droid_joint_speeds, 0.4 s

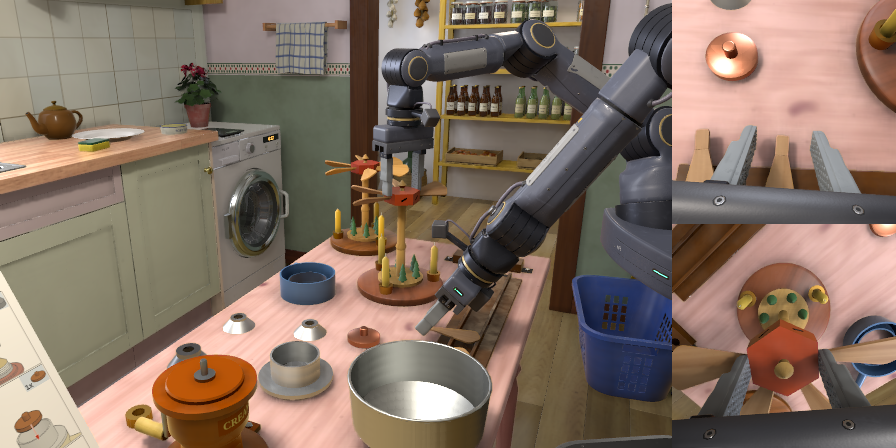R joints -8 58 19 48 -35 85 -91, 628 -94 215, 0 -1 -100, 90 44 0, 59. L joints -6 55 -9 93 -111 -6 78, 614 109 33, 49 -30 -82, -53 -85 0, 48. Torso joints 512. Base. Camera 831 951 482, -7 -95 -31, -100 7 -1

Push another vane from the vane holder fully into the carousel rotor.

[0.00, 0.00, 0.00, 0.00, 0.00, 0.00, 0.00, 0.55, 0.68, -0.35, 0.71, 0.51, -0.03, 0.40, -0.44, 0.57, 0.000, 0.000, 0.000, 0.000]
